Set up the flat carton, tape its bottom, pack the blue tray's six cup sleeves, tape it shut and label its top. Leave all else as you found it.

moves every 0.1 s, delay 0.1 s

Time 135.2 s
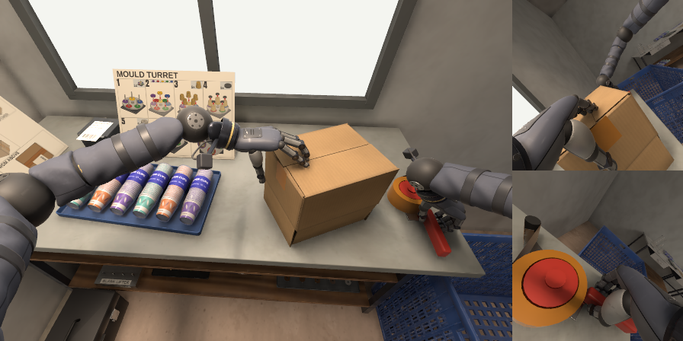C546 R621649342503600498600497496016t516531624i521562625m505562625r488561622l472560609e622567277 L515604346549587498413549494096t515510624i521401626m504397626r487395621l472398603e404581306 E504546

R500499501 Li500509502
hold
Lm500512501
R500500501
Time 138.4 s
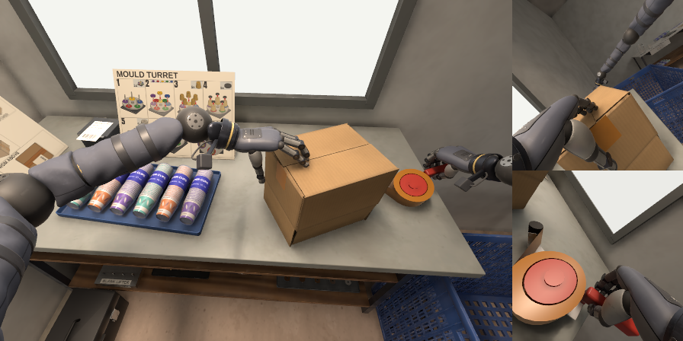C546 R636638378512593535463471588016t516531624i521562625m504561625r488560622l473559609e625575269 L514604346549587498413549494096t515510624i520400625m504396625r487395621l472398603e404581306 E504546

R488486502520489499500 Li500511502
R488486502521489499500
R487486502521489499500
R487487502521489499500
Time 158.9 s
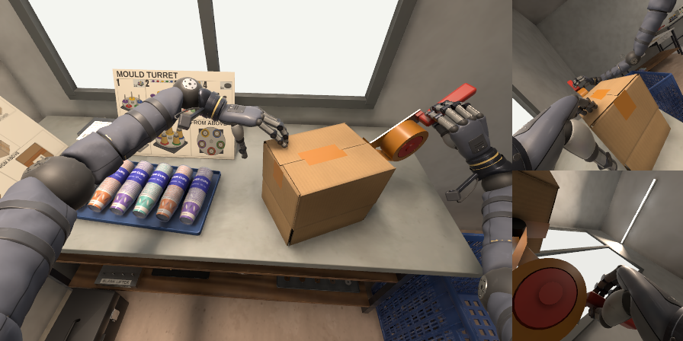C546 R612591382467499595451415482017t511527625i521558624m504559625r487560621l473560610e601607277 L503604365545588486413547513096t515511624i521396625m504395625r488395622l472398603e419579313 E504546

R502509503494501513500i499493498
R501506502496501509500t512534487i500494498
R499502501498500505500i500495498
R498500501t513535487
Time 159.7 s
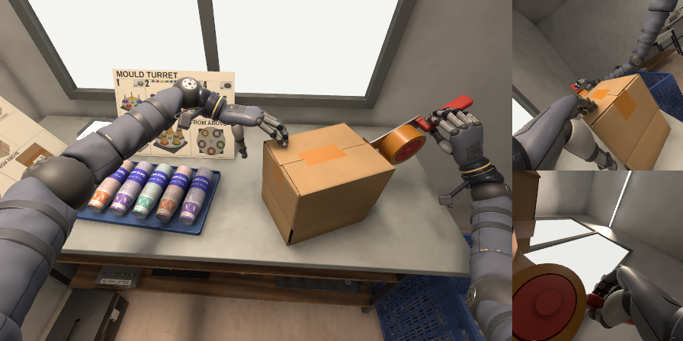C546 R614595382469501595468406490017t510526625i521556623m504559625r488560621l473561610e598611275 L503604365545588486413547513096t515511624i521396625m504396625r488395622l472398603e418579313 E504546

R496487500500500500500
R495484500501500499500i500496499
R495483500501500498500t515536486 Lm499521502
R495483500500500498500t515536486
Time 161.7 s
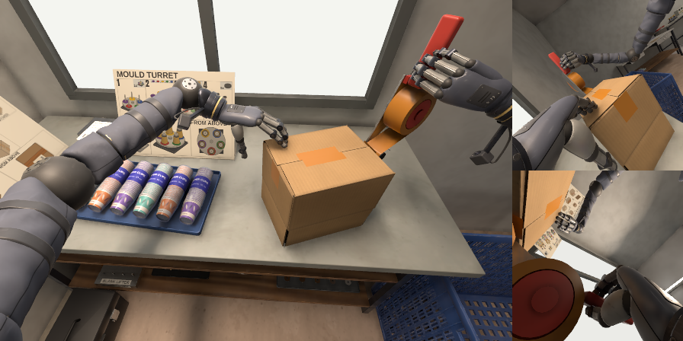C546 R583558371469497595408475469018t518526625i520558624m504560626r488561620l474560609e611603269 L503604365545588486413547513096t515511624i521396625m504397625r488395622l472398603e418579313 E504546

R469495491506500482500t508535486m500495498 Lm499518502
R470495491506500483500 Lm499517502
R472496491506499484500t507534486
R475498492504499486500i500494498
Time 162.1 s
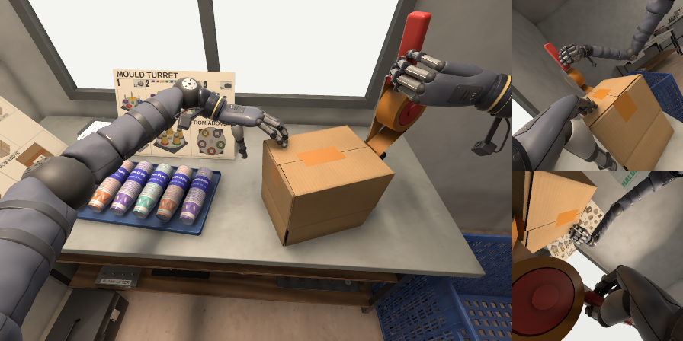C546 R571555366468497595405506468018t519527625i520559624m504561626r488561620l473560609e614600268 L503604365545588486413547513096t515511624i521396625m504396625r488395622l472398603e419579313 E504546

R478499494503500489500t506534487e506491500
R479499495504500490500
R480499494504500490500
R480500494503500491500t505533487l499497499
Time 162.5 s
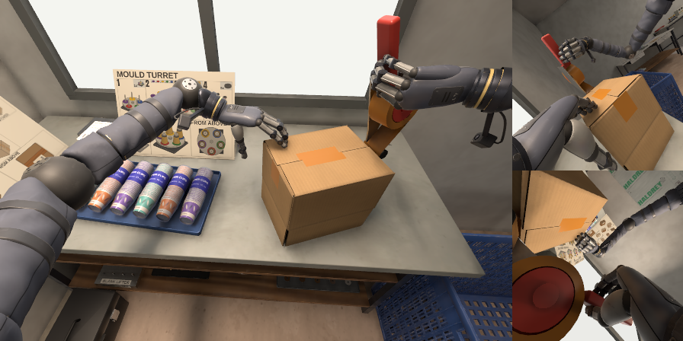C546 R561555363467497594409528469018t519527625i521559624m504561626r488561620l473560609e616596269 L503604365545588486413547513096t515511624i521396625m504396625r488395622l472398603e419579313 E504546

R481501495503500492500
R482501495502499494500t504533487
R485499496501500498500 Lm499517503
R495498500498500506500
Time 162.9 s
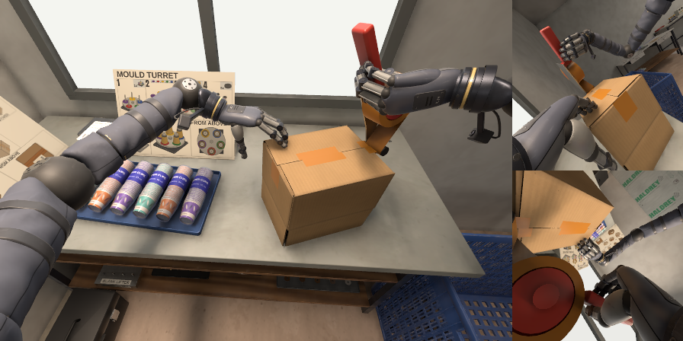C546 R553555360466497594414542471018t518527625i521559624m504561626r488562620l473561609e617594270 L503604365545588486413547513096t515511624i521396625m504396625r488395622l472398603e419579313 E504546

R504497504496500513500
R501498503495500512500 Lm500517502
R491499499496500509500t505534487i500496499r501494498l500495499
R482500495
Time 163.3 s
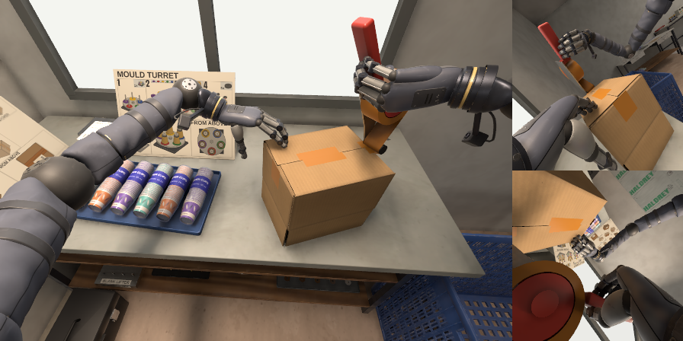C546 R552553360467496594410532470019t516526625i520558624m504561626r488562620l473562609e616596270 L503604365545588486413547513096t515511624i521396625m504395626r488395622l472398603e419579313 E504546

R477502494 Lm499517502
R478503495498501503500t508535487i500497499l499494499
R482504497
R490504499
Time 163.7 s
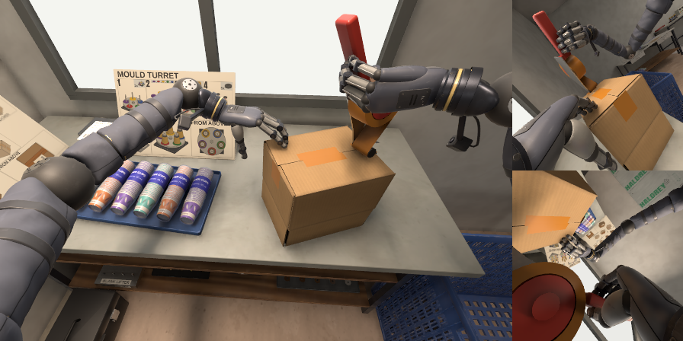C546 R544552357468496594409529470019t515526625i521558624m504561626r488563621l473563609e615596272 L503604365545588486413547513096t515511624i521396625m504395626r488395622l472398603e419579313 E504546

R497505502l500494499
Lm499518501
hold
R499505502
R490506499499502502500
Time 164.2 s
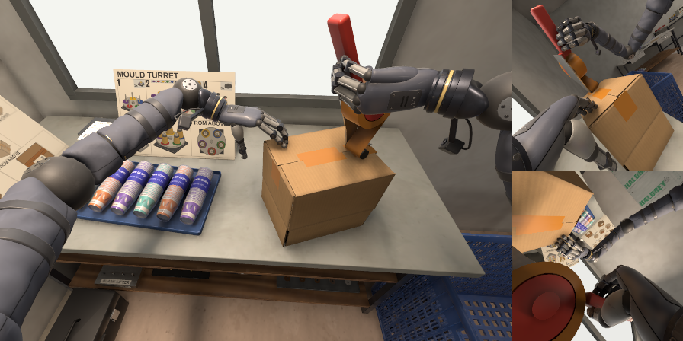C546 R541552356468496595409528470019t515526625i521558624m504561626r488563621l473563610e614597273 L503604365545588486413547513096t515511624i521396625m504395625r488395622l472398603e419579313 E504546

R480506495500505503500
R474505492500505503500l501494498
R473505491500504502500i500497499
R472505493500503502500
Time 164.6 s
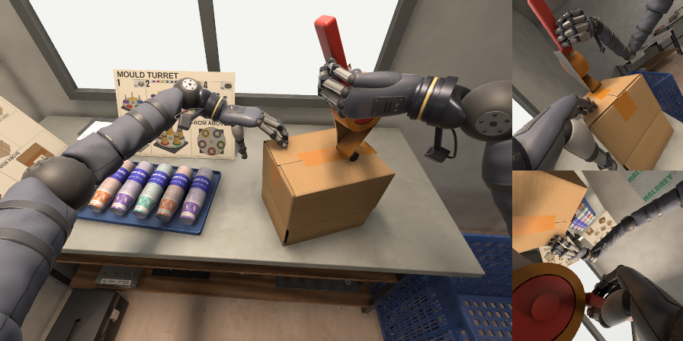C546 R534552353473493596407528475019t515526625i521558624m504561626r488563621l473563610e612598274 L503604365545588486413547513096t515511624i521396625m504395625r488395622l472398603e419579313 E504546

R471505494l500495499
R470505494l499496499
R470504494
R470504494
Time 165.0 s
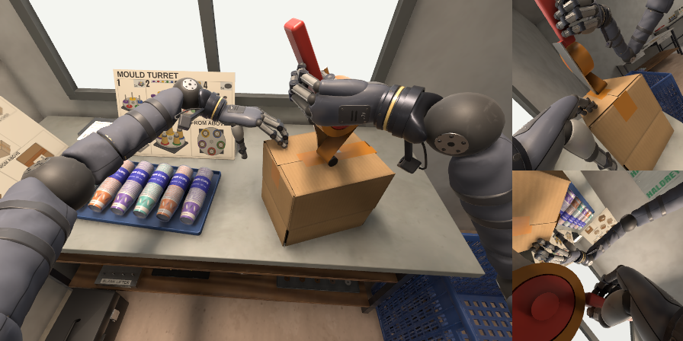C546 R521552348475492596406528478019t515526625i521558624m504561626r488563621l474564609e605600280 L503604365545588486413547513096t515511624i521396625m504395625r488395622l472398603e419579313 E504546

R470504494
R470505494
R470505494e471509513
R470506494499500499500i500497499e471506513
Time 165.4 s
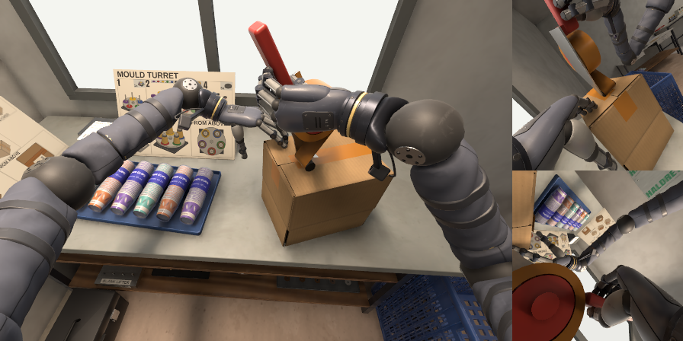C546 R508552344475492597406528478019t515526625i521558624m504562626r488563621l473564609e595602287 L503604365545588486413547513096t515511624i521396625m504395625r488395622l472398603e419579313 E504546

R471508495500500495500r500493497e474501514 Lm500518502
R472512495501500490500
R472515495502500486500m500493497
R473519495503500482500r500494498
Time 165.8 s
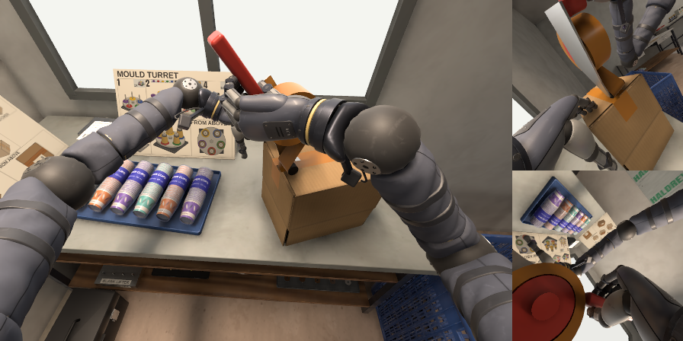C546 R495553341474492596410537479019t515527625i521558624m504562626r488564620l473564609e584601294 L503604365545588486413547513096t515511624i521396625m504395625r488395622l472398603e419579313 E504546

R473522495504500480500
R474524495504500480500
R475525496504500480500
R478527496504500479500
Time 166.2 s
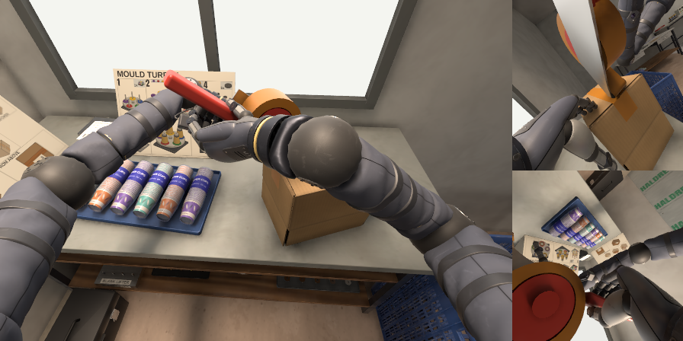C546 R483562337472493596425564483018t515527625i521559624m504562626r487564620l473564609e575593302 L503604365545588486412547513096t515511624i521396625m504395625r488395622l472398603e419579313 E504546

R480529496505500479500e478492508 Lm499519502
R482530496505500480500
R482531497504500480500
R485532498505500480500
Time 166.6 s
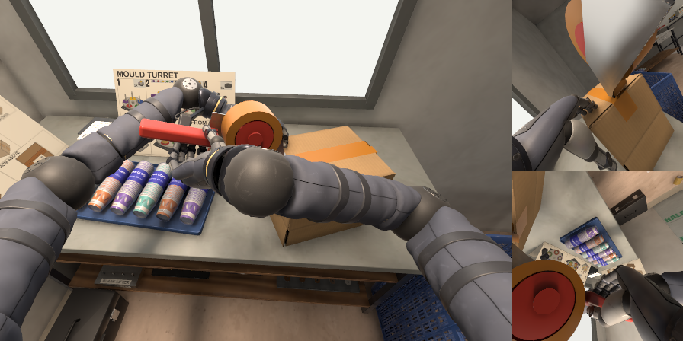C546 R474572335470494595448585489018t516528625i521559625m504562626r487564620l473564609e565588306 L503604365545588486412547513096t515511624i521396625m504395625r488395622l472398603e419579313 E504546

R487533498505500480500
R490532499504500482500
R493529499503500484500
R496524500502500487500e488494502
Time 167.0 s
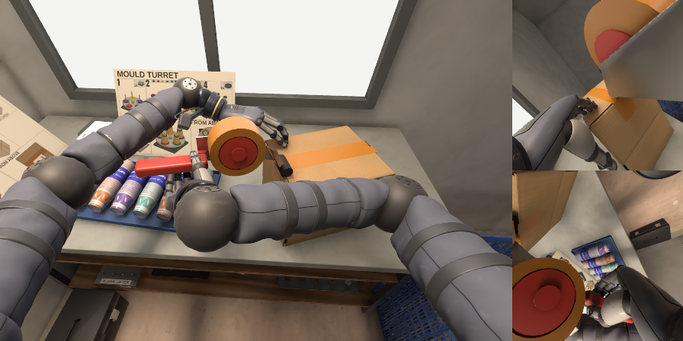C546 R467588333469496595482598498018t517529625i521560625m504563626r487564620l473564609e556585308 L503604365545588486413547513096t515511624i521396625m504395625r488395622l472398603e419579313 E504546

R498520500501500489500e491494502
R499518500501500490500t504532487i499494498l500496499
R499518500501500491500
R499518500501500491500 Lm499520502
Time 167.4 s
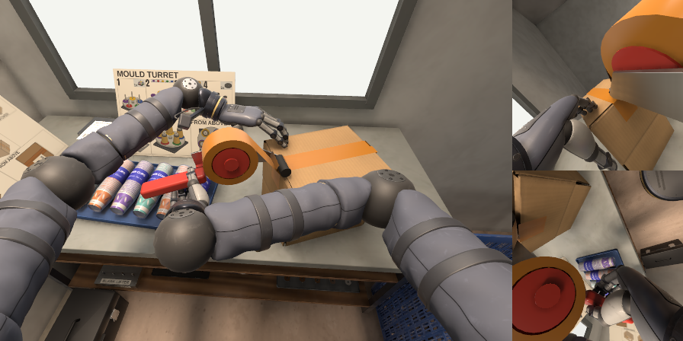C546 R466597332468499595503600502018t517529625i521561625m504563626r487564620l473563609e550582309 L503604365545588486413547513096t515511624i521396625m504395625r488395622l472398603e419579313 E504546

R499518501501500491500
R499518502502500492500e491510495
R498518502502500492500e492517493
R499518501502500492500t503531487i500493498m501491496e493521491 Lm499520502
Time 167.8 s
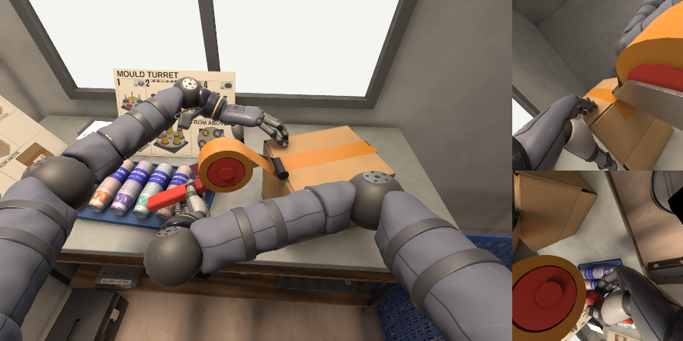C546 R465604332468501595517598505018t517529625i520561625m504563626r487564620l473563609e546584308 L503604365545588486413547513096t515511624i521396625m504395625r488395622l472398603e419578313 E504546

R499518501502500493500e494520491
R499518501501500496500e497521490
R499516501e501523489
R498511500497500508500e506524488
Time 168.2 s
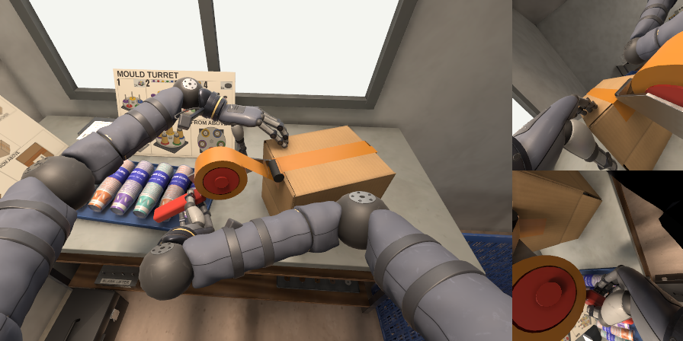C546 R464613331469501595531595509018t517529625i520561625m504563626r487564620l473563609e543592304 L503604365545588486413547513096t515511624i521396625m504395625r488395622l472398603e419579313 E504546

R499505501495500515500e511520490
R500501502494500519500t501528489i500489497m500490496r501494498l502498500
R498496500494499521500i500479493m500488494r500501501l500501501 Lm500522502
R495485494494497521500t485517493m500492496e515502500
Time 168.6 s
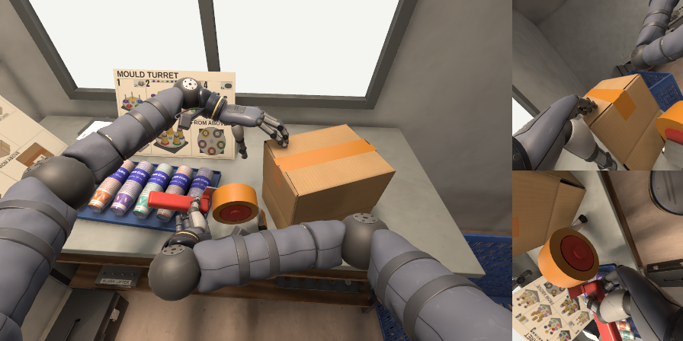C546 R463616331468501595513599503009t530542621i518572627m504560625r488558618l474560608e546601299 L503604365545588486412547513096t515511624i521396625m503395625r488395622l472398603e419579313 E504546

R494475488493495519500t484517492i502473491r500502502e513496504
R499462486493494516500t484518491i502475492e512484511 Lm500521502
R505452484494493514500t482518492i503477494l499499500e514479513
R508447483494493513500
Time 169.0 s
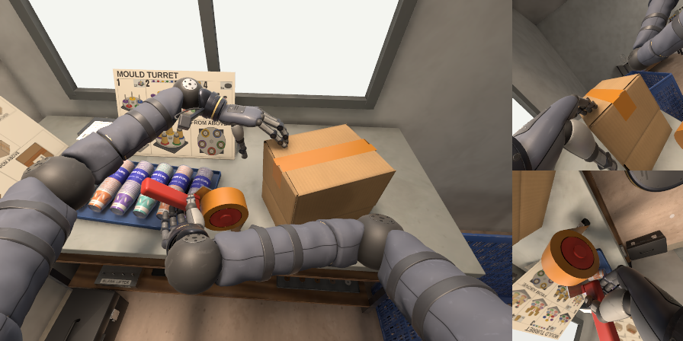C546 R461605326462501593483598492010t529540621i518570626m503560625r488561621l473561609e553600301 L503604365545588486413547513096t515511624i521396625m503395625r488395622l472398603e419579313 E504546

R509448483494493513500t481518491i502477493r500498500
R508448484494493513500t481519491i501475492m501491496l500499500
R509448486494494513500 Lm501522502
R513450494494497514500
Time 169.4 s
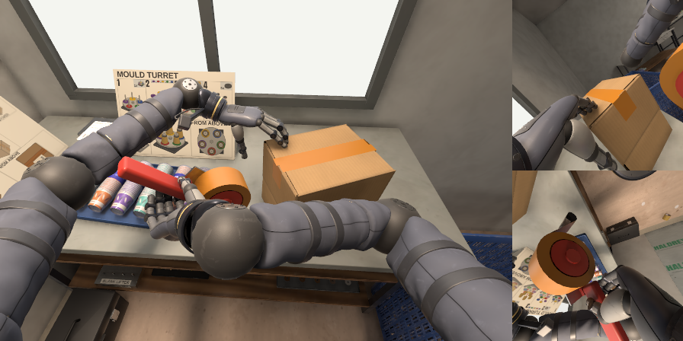C546 R464583317452500588464591480013t523538622i520570627m503563625r488559621l472560609e557594304 L503604365545588486413547513096t515511624i521396625m503395625r488395622l472398603e419579313 E504546

R518452504493500516500t484520491m501488495r500498499l500499500e515482508
R522453513492503517500e529469511
R525454518492505517500e537461509
R525455519492505517500e539462505 Lm500522501
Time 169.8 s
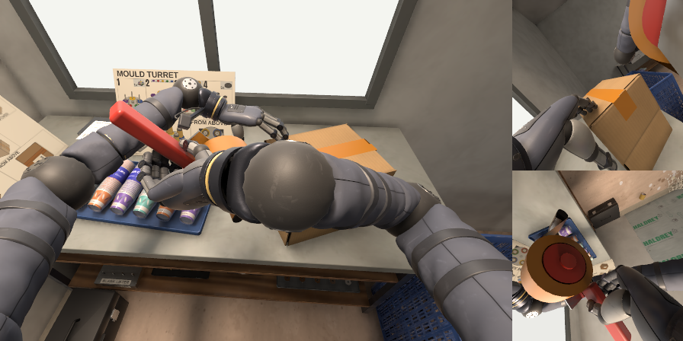C546 R471561317452498587443577470015t521536623i521568627m503563626r488559621l473559609e564585307 L503604365545588486413547513096t515511624i521396625m504395625r488395622l472398603e419579313 E504546

R523458517493505516500t486523489i500479493l500499500e529476501 Lm500522501
R518467514494504512500e516490500
R512479511496502508500
R506490507498501504500i499482494
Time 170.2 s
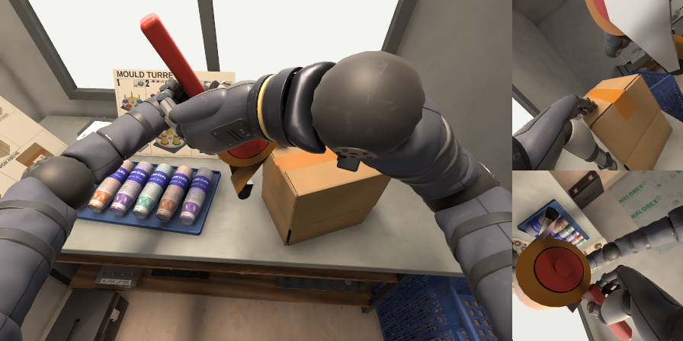C546 R481543324458498591425557467016t518534624i522566626m503562625r487560621l473558609e576574308 L503603365545588486413547513096t515511624i521396625m504396625r488395622l472398603e419578313 E504546

hold
hold
hold
hold
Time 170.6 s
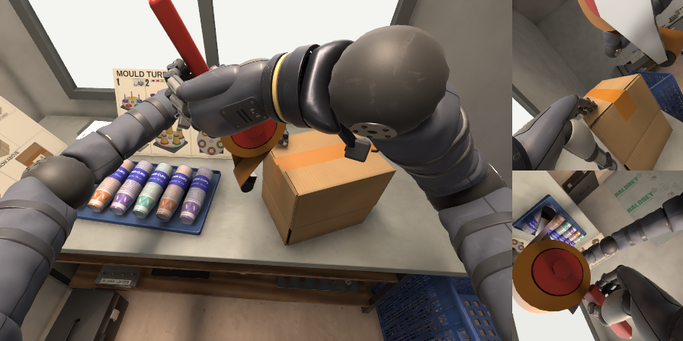C546 R483540325459498591422553466016t517533624i522565626m503562625r487560621l473558609e577574308 L503603365545588486413547513096t515511624i521396625m504396625r488395622l472398603e419578313 E504546

hold
hold
R499500502
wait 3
R515499508499501503500 L499503501
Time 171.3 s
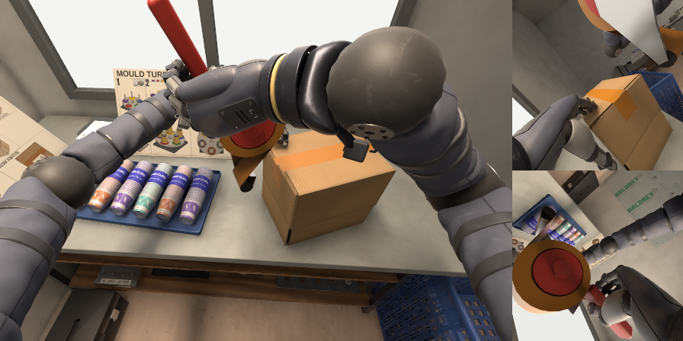C546 R482540325459498591423554466016t517533624i522565626m503562625r487560621l473558609e577574308 L503603365545588486413547513096t515511624i521396625m504396625r488395622l472398603e419578313 E504546

R531499515497502506500 L498494504
R543499520496502508500 L496492513
R547498521496502510500 L494494520m500512500
R547497522495503511500e535522473 L493497520m499506500
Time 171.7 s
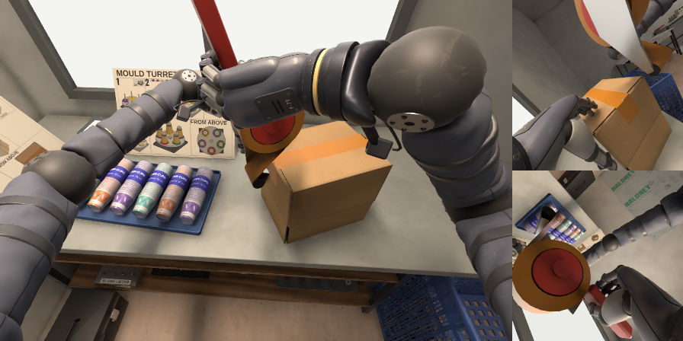C546 R494539330461498592418545466016t517533624i522565626m503562625r487560621l473558609e587580302 L502600367543589486411545513093t515511624i521396625m504408627r488395622l472398603e421576314 E504546

R546497521495503510500e530520473 L494497516m499497500
R546498520496502510500 L496497509m500485499
R547499520496502510500 Lm500483499
R548500520496502510500
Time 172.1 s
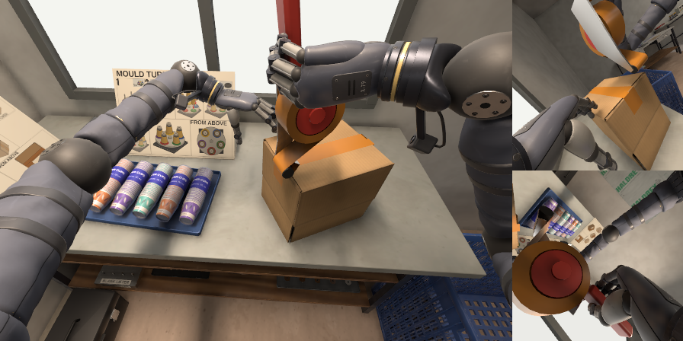C546 R515539339464499593410528466016t516533624i522565626m503562625r487560621l472558609e602589289 L500599374541590485411543512093t515510624i521396625m504408627r488395622l472398603e428572316 E504546

R548502519496501509500 Lm500494499
R548503518497500509500e514514475
R548504517497501509500e508515479
R548504517497501509500e506512482
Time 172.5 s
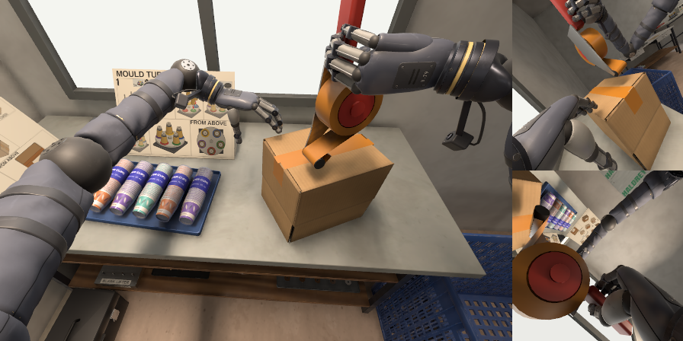C546 R534540347466499594407514466016t515532624i522564626m503562625r487560621l472559609e610595277 L500599374541590485410543512096t515510624i521396625m504396625r488395622l472398603e427572316 E504546

R548504518497500509500m502490496r501496499 L500500499
R549504518497500509500
R548505518497501509500
R548504518497501509500
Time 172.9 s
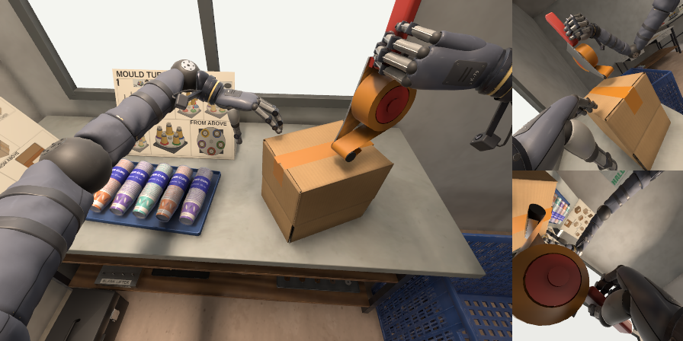C546 R558542356466498594406497466016t515531624i522563626m505562625r488561621l472559609e612600271 L500600374541590485410543512096t515510624i521396625m504395625r488395622l472398603e427572316 E504546

R547505517497500509500t493528489i499486495m500491497l500498499
R547507517496500510500
R546512518496501511500
R543519518496501512500
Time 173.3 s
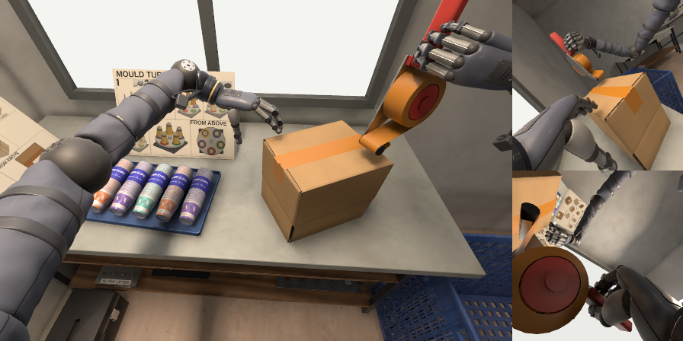C546 R580545364466498594408481466017t514530625i522562625m505561625r488560621l472559609e611601271 L500600374541590485410543512096t515510624i521396625m504395625r488395622l472398603e427572316 E504546

R540524517495500513500t495529488m500492497l501498500
R538526516495500514500
R536525515496501513500
R527518512497501510500t497530488i499489496m500493497l501497499
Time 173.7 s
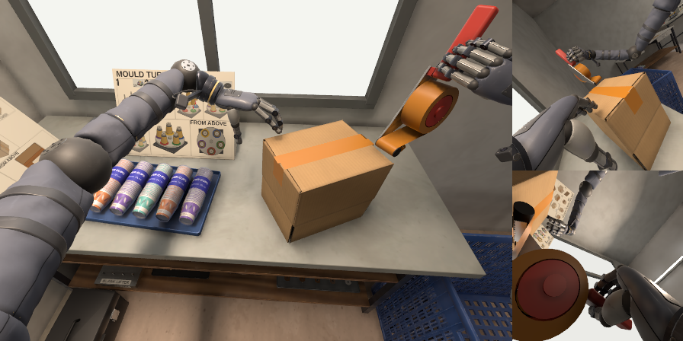C546 R597554371466498594413463468017t513529625i522561625m505561625r488561621l472560609e608602274 L500600374541590485410543512096t515510624i521396625m504395625r488395622l472398603e427572316 E504546

R517511507497501506500
R508505503498501503500
Re503499499
R499498499500500500500t499531488r500495498
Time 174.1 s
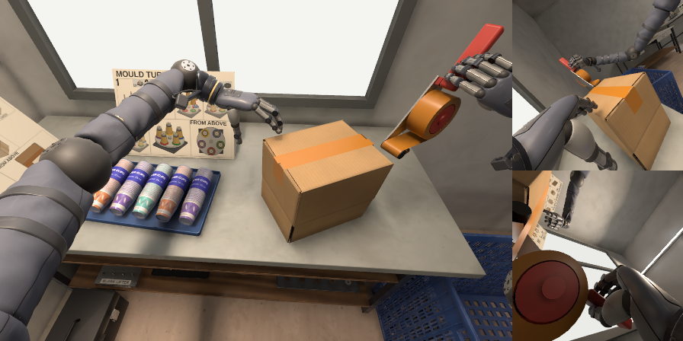C546 R607562375467497595419450471017t513529625i522560625m505561625r488560621l473559609e607600276 L500600374541590485410543512096t515510624i521396625m504395625r488395622l472398603e427572316 E504546

hold
R500501500499500500500 L497500499t500494501i500506501m500504500r500504500l500504502
R501515500497502501500 L486500495t500493501i500508501m500505500r500505500
R502531499495505502500 L474500490t500494500m500505500r500505500l500505502
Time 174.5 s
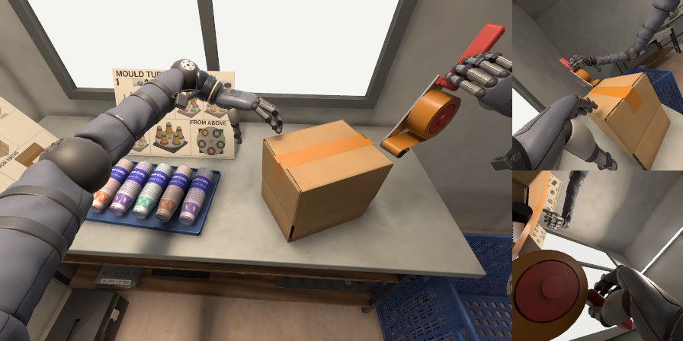C546 R608562376467498595419449471017t513529625i522560625m505560625r488560621l473559609e608600276 L499599374541590485410543512096t515509624i521398625m504396625r488396622l472399604e427572316 E504546

R502540499493506502500 L467499486t500496500i500505500m500505500r500505500l500505502e464503489
R503543500492506503500t500531488m500494498 L467500485501500499500t500496500i500504500m500505500r500505500l500505502e463503486
R504545500492507503500 L472506482505499496500t500495500i500504500m500505500r500505500l500506501
R504546500492507503500e494517484 L481512479509498494500t500495500i500505500m500505500r500505500l499505501
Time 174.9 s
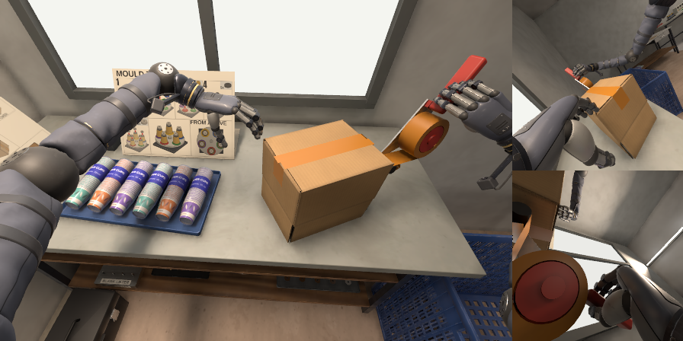C546 R609579376475506597419444483017t513529625i522560625m505560625r488560621l473559609e606608270 L487599369541590486411543512082t515501624i521407625m504403625r488403622l473409609e413574312 E504546

R504546500492507503500e495515485 L496517478513497492500t500495500m500505500r500505500l499503500
R505545500491508504500t501531488i498489496e494514486 L509520478516496490500t500495500i500504500m500505500r500505500l499499499
R506545500490508504500 L516522479518495489500t500495500i500505500m500505500r500505500l499497498
R507544500489508504500 L517522480518495488500t500496500m500505500r500505500l499496498
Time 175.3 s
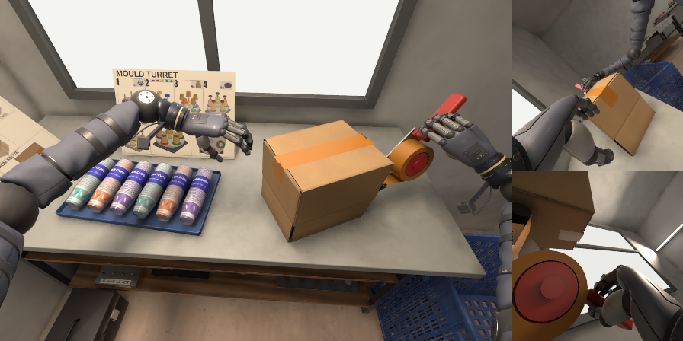C546 R612601376486517597421439499017t513529625i521560625m504560625r488560621l473559609e603615263 L485607360552585505415550517070t515495624i521412625m504410625r488409622l473418611e397584300 E504546

R507543500488510504500 L517523479517496488500t500496500i500505500m500505500r500505500
R508538499486512505500 L516524480517496489500t500496500i500505500m500505500r500505500l499492498
R510524499484513506500 L517524480518495489500t500496500i500505500m500505500r500505500
R511509499483513506500t502532487r501496499l499499500 L517523480518495488500t500496500i500505500m500505500r500505500e505537469
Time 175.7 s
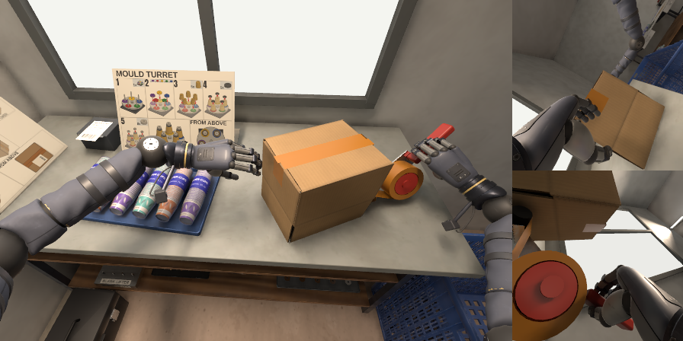C546 R616621376498534594426436522017t513529625i520560625m504560625r488560620l473559609e600620258 L493616352564570531423558526058t515490624i521418625m504416625r488416622l473416611e392598287 E504546

R511503498483514507500e520492481 L517523480518496489500t500496500i500505500m500505500r500505500
R510505498483515507500e525487482 L516522482517496490500t500496500i500505500m500505500r500505500
R510507498483514507500e528480485 L513518486513496492500t500496500i500505500m500505500r500505500
R510508497483514508500e529475490 L508512491509497495500t500496500i500505500m500505500r500505500
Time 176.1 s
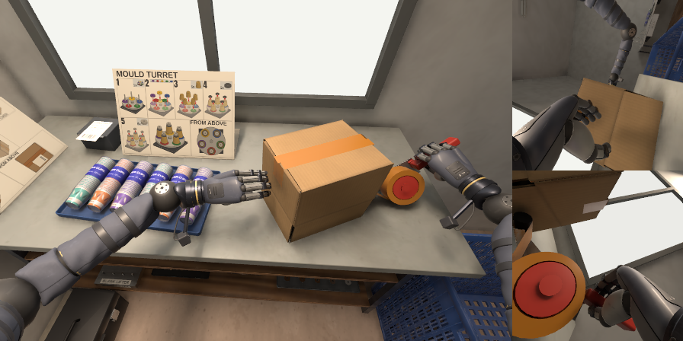C546 R621626376513558581440439553017t514529625i520560625m504560625r488560620l472559609e607617251 L500626345571548551431562538047t515485624i521424626m504422625r488422622l472410609e397615274 E504546

R510509496483514508500e520481496 L504505496505499497500t500496500i500505500m500505500r500505500
R509509496483514508500e508491503 Lt500496500i500506500m500505500r500505500
R509511496483515508500t502530488i500487495r500497499 Lt500496500i500506500m500505500r500505500
R510512495483515507500 Lt500496500i500506500m500505500r500505500
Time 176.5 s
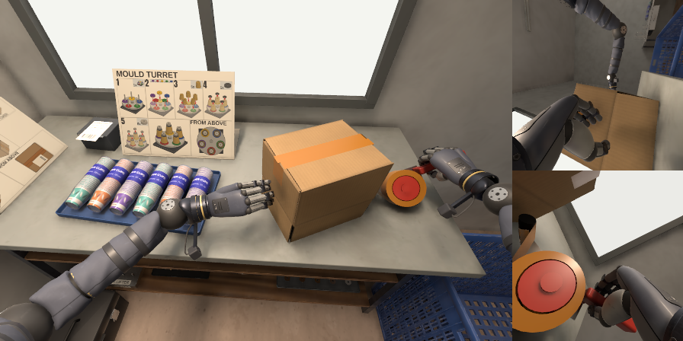C546 R626631374521578560460451577016t514530625i520561625m504561625r488560620l472559609e615610249 L503628343572539557434563541036t515481624i521431626m504429625r488428622l472410609e401621268 E504546

R510512494483515507500 L500500499t500496500i500506500m500505500r500505500
R510511494483515508500 Lt500496500i500506500m500505500r500505500
R508511494483515508500 Lt500496500i500506500m500505500r500505500
R507509493483515507500 Lt500495500i500506500m500505500r500505500
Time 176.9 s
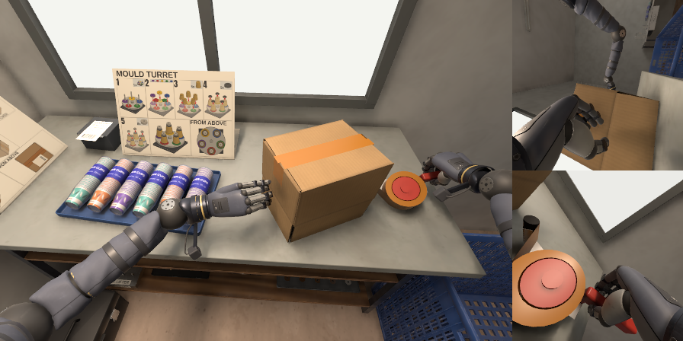C546 R630637370522592533484470594016t515530625i520562625m504561625r488560620l472558609e614610254 L503628343572539557434562541024t515476625i521438626m504435625r488435622l472410609e401621268 E504546

R506507492484515507500 Lt500495500i500506500m500505500r500505500
R505505492486515506500 Lt499495500i500506500m500505500r500505500
R505504488492518505500 Lt499496500i500506500m500505500r500505500
R503503484498521504500l501499500 Lt500495500m500505500r500505500
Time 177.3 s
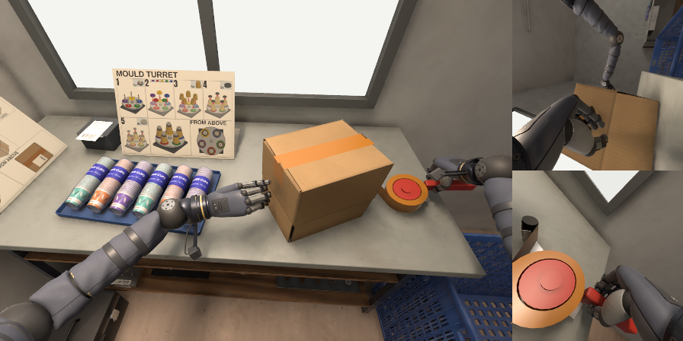C546 R633642366517598505508493599016t515530625i520562625m504561625r488560620l472558609e612607262 L503628343572539557434562541012t515470625i521446626m504441625r488441622l472410609e401621268 E504546

R501503482501523503500 Lt500495500m500505500r500505500
R500502482502523502500 Lt500495500m500505500r500505500
R498503482501523502500 Lt500495500
R496503483501523502500 Lt500495500
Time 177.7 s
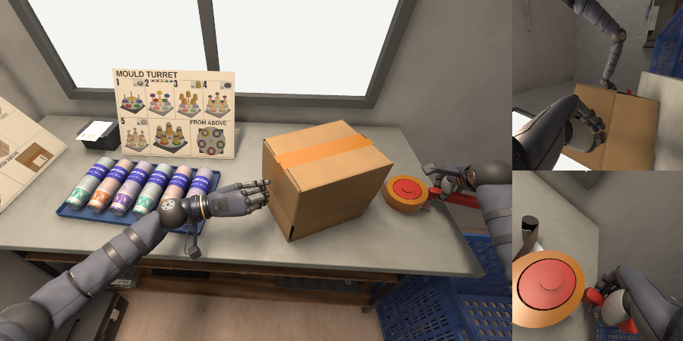C546 R634644358513599500541494591016t515530625i520562625m504561625r488560620l472558609e610612258 L503628343572539557434562541001t515465625i521450626m504447625r488447622l472410609e401621268 E504546

R495503484502523502500 Lt500495500
R494503483502523502500 Lt500497500
R492504484501523503500 Lt501491497i500505498m500502499
R490504485501523503500 Lt502484493i499509496m500505498
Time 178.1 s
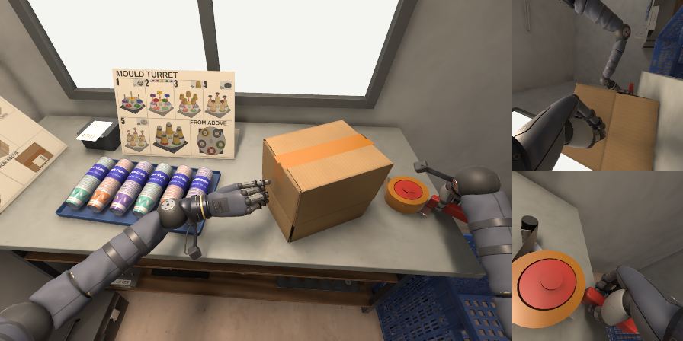C546 R632645351510599499570494571016t515530625i520562625m504561625r488560620l472558609e605618255 L503628343572539557434562541000t515460625i521449626m504449625r488449622l472410609e401621268 E504546

R489504486501523502500 Lt502481492i499511496m500505498
R488504487501523502500 Lt501489496i499507497m500502499
R487504488502522502500 Lt501499500i499503499m500499500
R487503490502521502500 Lt501501500i499501499
